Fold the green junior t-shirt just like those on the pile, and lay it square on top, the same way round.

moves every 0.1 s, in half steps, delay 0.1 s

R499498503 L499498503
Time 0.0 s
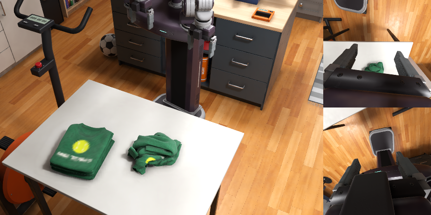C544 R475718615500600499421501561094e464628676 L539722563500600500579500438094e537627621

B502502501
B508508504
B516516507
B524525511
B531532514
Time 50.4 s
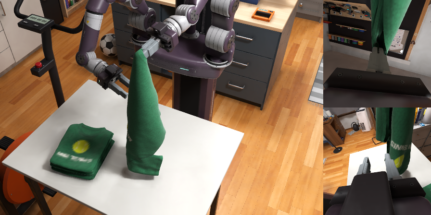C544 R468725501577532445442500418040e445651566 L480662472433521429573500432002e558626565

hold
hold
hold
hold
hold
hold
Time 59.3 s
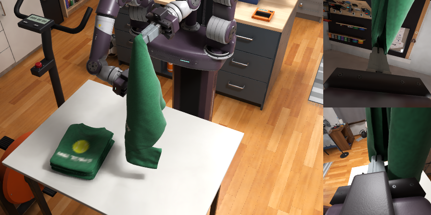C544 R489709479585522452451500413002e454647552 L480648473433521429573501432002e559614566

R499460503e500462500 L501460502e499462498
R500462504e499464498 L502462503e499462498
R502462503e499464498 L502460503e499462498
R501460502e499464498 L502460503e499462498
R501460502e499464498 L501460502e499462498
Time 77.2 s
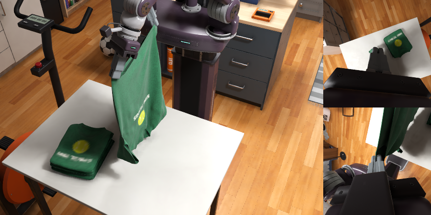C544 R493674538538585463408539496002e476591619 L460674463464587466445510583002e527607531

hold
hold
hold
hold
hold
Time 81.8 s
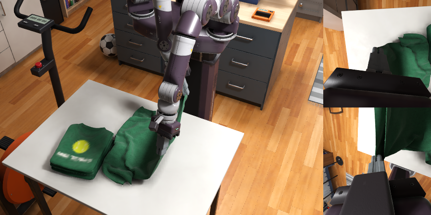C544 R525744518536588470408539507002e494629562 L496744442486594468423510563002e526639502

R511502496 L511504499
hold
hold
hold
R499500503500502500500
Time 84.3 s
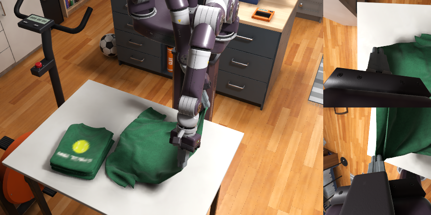C544 R547752508539587469410544508002e507641555 L515752433491594467418511555002e535645495

R556520473497502495500 L552520478495494498500
R557520475497502495500 L553520480493494499500
R557520475496502493500 L553518480493494499500
R556520473 L553518480496494500500
R552516474495502496500 L547518481496494500500
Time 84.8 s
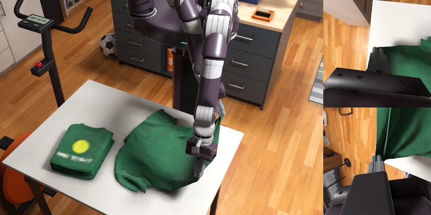C544 R562758501543584467412547508002e516651551 L529758427493593463414513550002e543651491

R546514479495502496500 L540516482495496498500
R535510485497500495500 L533512489495496498500
R522506490498500497500 L521504493
R511502496 L511502499
hold
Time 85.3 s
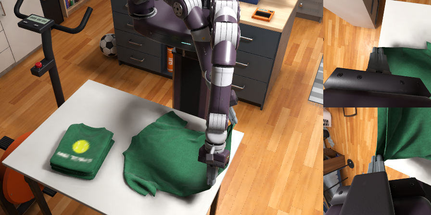C544 R573762496545582465414550507002e521659549 L539762422495591460413515546002e549656489

hold
L499496503
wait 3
R497498504
hold
hold
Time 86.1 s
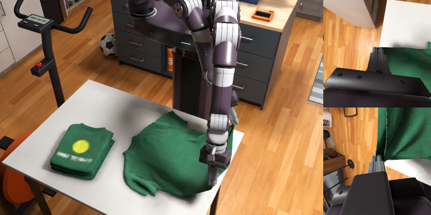C544 R574763496545582465414550507002e522660549 L539763422495591460413515546002e549656489

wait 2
R498504505 L499502503
R498516505e498522501 L499516503e501522497
R497532504e498538501 L499532503e501538497
R497546504e500550500 L499546503e501550497
R499546503e499550498 L498544501e501550497
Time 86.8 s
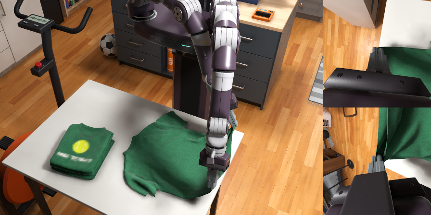C544 R574768496545582465414550507002e521664549 L539768422495591460413515546002e549660489

R499542503e500546500 L499542503e502546499
R499540503e499542498 L499538503e502544499
R498540505e501542497 L499538503e502544499
R498536505e500538500 L499534503e500540500
R499534503e500538500 L499534503e500540500
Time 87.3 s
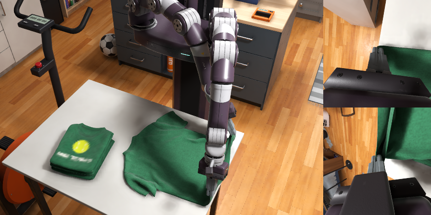C544 R574780496545582465414550507002e522676549 L539780422495592460413515546002e549672489

R499528503e500532500 L499528503e501534502
R497516504e500520500 L499514503e501522502
L499502503
hold
hold
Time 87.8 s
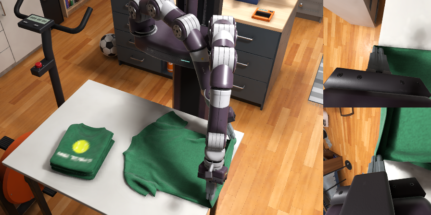C544 R574785496545582465414550507002e521683549 L539785422495591460413515546002e549679489

hold
R499498503
hold
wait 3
R504506500 L504506500502500499500
R510516497502502499500 L510514497503500498500
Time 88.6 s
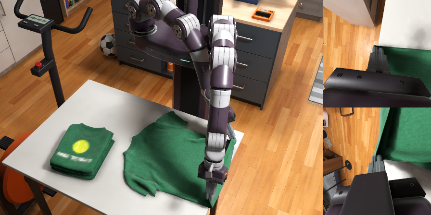C544 R574785496545582465414550507002e521683549 L539785422495592460413515546002e549679489

R511522496503504498500 L512520493505498497500
R512524493505504497500 L512524493505498497500
R512522493 L513522495505500497500
R510518494501502497500 L511516496505500497500
R506508499 L506508499
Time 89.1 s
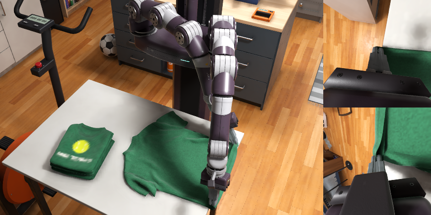C544 R577791494545583467415551511002e524689547 L543791420497594465413515547002e550686487

hold
R499498503500500500500
hold
hold
hold
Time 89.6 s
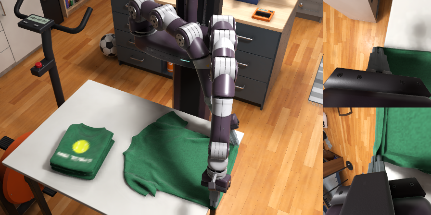C544 R578792493546583467415551511002e524691547 L543792420498594466413515547002e551688487

R497498504500500500528 L499498503500500500527
hold
hold
hold
hold
R497496506 L499494503
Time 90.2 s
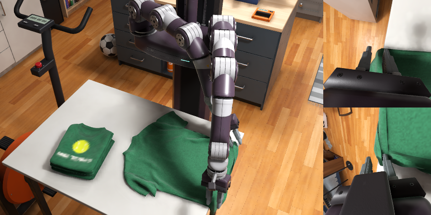C544 R578792493546583467415551511030e524691547 L543792420498594466413515547029e551688487

R497488506 L500486504
R493472508 L499470507
R490458510 L499454510
R485446515 L500442512
R484438516 L501434513
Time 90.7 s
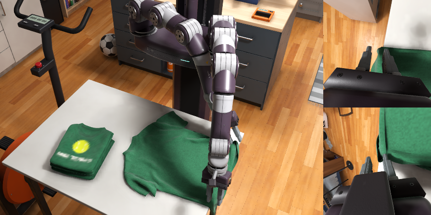C544 R577787494546583467415551511030e523685547 L543787420497594466413515547029e551682488

R484434516 L501430513
R484440516 L501436513
R489462513 L499458510
hold
hold
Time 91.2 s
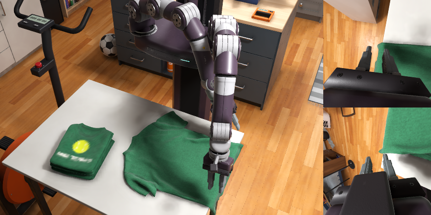C544 R573773496546583467415551511030e521671550 L544772423498594466413515547029e551668491

R499498503 L500498500
hold
hold
hold
hold
hold
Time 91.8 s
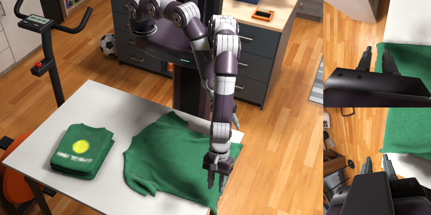C544 R573773496545583467415551511030e521670550 L544772423498594466413515547029e551668491

hold
hold
R495498503500500500520 L495496503499502498520
R489498501500502500500 L490496503499506498500
R484498500501504502500 L487498505501510497500
R481498499499504503500 L482498505500514496500
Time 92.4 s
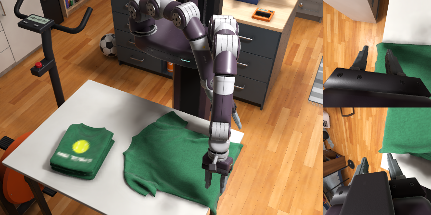C544 R573773496545583467415551512050e520670549 L543772423498594466414515549049e550668492

R476498497499506503500 L478498505499518494500
R473498497499506503500 L476496506499520494500
R469498497502506503500 L472496507501522493500
R467496498502508503500 L468496509501524493500
R462498498500508504500 L465498508500528491500
